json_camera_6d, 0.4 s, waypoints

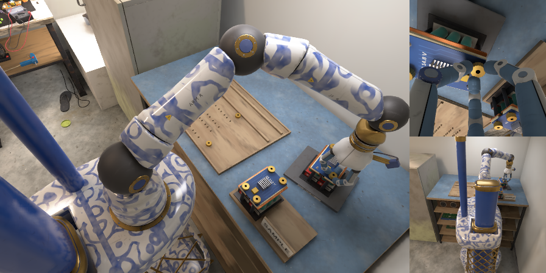R 368 106 725, -3 61 80, -80 46 -38, 16, tips 0 -16 147, 14 10 147, -15 3 145. Base. Camera 1597, 2 -61 -79
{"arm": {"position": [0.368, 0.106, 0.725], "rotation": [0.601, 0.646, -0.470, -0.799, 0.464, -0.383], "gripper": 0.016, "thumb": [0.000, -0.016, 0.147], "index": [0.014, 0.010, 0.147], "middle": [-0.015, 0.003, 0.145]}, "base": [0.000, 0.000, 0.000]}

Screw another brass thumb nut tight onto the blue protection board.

{"arm": {"position": [0.368, 0.106, 0.722], "rotation": [0.896, 0.369, -0.248, -0.443, 0.702, -0.557], "gripper": 0.022, "thumb": [0.000, -0.019, 0.147], "index": [0.017, 0.012, 0.147], "middle": [-0.017, 0.005, 0.145]}, "base": [0.000, 0.000, 0.000]}
